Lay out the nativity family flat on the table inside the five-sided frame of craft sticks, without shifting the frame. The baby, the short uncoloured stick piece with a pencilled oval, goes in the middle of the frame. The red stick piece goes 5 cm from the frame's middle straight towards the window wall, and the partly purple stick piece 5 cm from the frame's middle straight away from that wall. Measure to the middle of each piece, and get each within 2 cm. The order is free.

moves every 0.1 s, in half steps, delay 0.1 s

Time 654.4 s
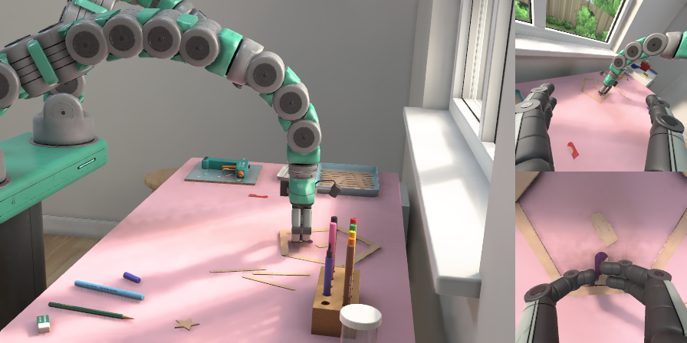C516 R527635593500600500498500400007t500485630i512506628m488513632e473530595 L505566681545526414422465449126t500575645i512426647m488426647e428511764

R500508500t500503499m500495498
Rt500501500m500500501
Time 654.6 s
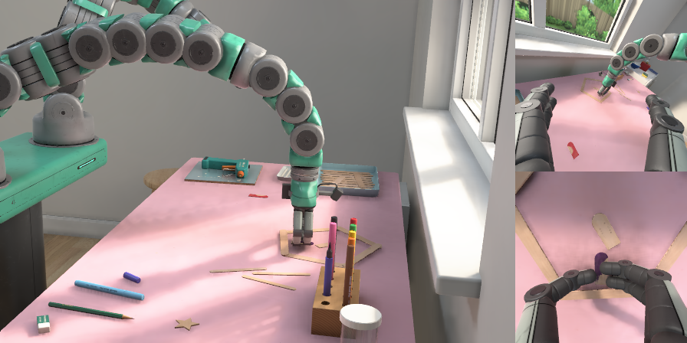C516 R527636593500600500498500400008t500485630i512506628m488513631e474532596 L505566681545526414421465449126t500575645i512426647m488426647e428511764

Rt500499500i500501500m500501500
Rt500498500i500502500m500502500
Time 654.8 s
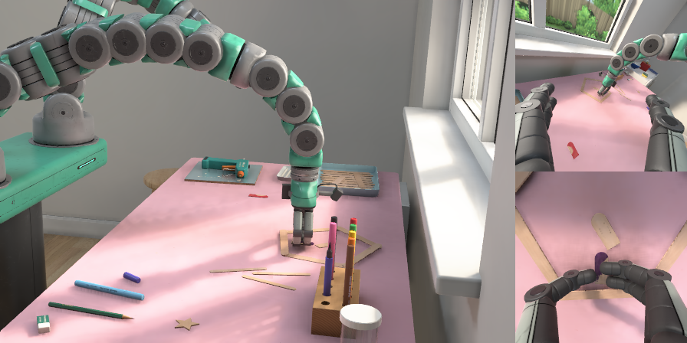C516 R527636593500600500498500400008t500485630i512506628m488514632e474532596 L505566681545526414421465449126t500575645i512426647m488426647e428511764

Rt500497500i500503500m500503500
Rt500496500i500504500m500504500
